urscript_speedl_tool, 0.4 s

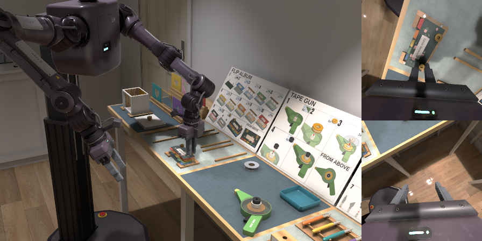R -191 626 1116, 50 87 2, 4 0 -100, 71. L 43 723 1451, 0 100 0, 67 0 75, 14. Camera 771, 0 38 93, 100 0 0

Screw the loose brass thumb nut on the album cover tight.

speedl(in_tool([0.000, 0.000, 0.000, 0.00, 0.00, 0.00]), a=5) # right
rq_move(90) # right
speedl(in_tool([0.000, 0.000, 0.000, -0.01, 0.01, 2.10]), a=5) # left
rq_move(233) # left
